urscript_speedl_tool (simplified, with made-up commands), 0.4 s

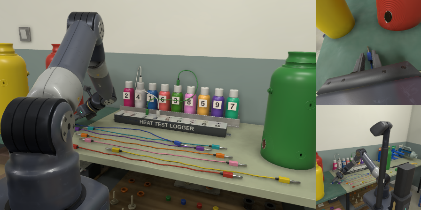R -379 345 1049, -77 59 26, 33 1 94, 23. Base. Camera 375, 1 25 97, 100 -2 0

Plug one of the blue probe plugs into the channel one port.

speedl(in_tool([-0.020, 0.000, 0.016, 0.00, 0.00, 0.00]), a=5)
rq_move(203)
set_base([0.000, 0.000, 0.000])
